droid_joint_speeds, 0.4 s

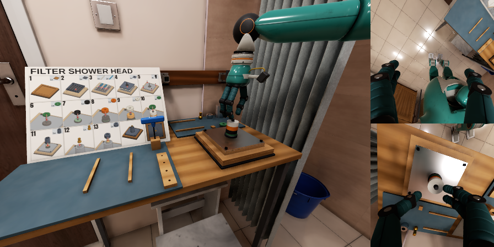R joints -16 86 28 112 89 -90 -62, 304 -511 123, 1 1 -100, 22 98 2, 42, tips 0 -30 146, 12 29 146, -12 29 147. L joints 121 78 -67 115 -53 101 -17, 341 184 389, 0 -7 -100, 4 -100 7, 126, tips 0 75 145, 12 -74 147, -12 -74 147. Torso joints 468. Base. Head -52 22. Camera 165 -72 255, 58 -73 -37, -78 -62 0

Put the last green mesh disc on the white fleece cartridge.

[0.51, 0.25, -0.70, -0.81, 0.17, 0.27, -0.59, 0.67, 0.000, 0.000, 0.000, 0.000, 0.000, 0.000, 0.000, 0.000, 0.000, 0.05, 0.01, 0.03, 0.00, 0.02, 0.03, 0.02, 0.00, 0.000, 0.000, 0.000, 0.000, 0.000, 0.000, 0.000, 0.000, 0.000, -0.010, 0.000, 0.000, 0.000, 0.00, 0.00]
